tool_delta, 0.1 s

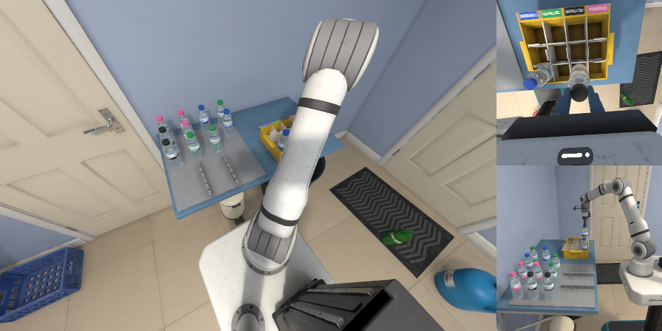R 294 453 644, 0 100 2, 89 0 45, 30. Base. Camera 692, 0 80 60, 100 0 0

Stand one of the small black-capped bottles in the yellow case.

R500500526500500500488 B500500500
